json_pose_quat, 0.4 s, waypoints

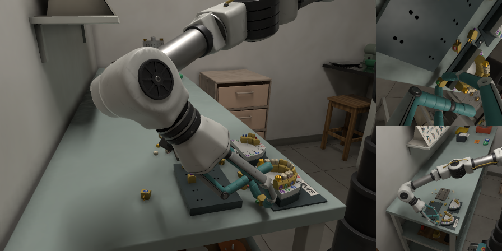R 426 153 21, -64 -12 -76, -75 -13 65, 41, tips 0 53 154, 12 5 200, -13 6 200. Base. Camera 606 518 311, -15 -92 -36, -99 16 -1
{"arm": {"position": [0.426, 0.153, 0.021], "rotation": [0.268, 0.719, -0.601, -0.222], "gripper": 0.041, "thumb": [0.000, 0.053, 0.154], "index": [0.012, 0.005, 0.200], "middle": [-0.013, 0.006, 0.200]}, "base": [0.000, 0.000, 0.000]}

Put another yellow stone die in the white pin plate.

{"arm": {"position": [0.423, 0.142, 0.051], "rotation": [0.249, 0.724, -0.612, -0.198], "gripper": 0.027, "thumb": [0.000, 0.054, 0.154], "index": [0.009, 0.004, 0.199], "middle": [-0.010, 0.006, 0.199]}}
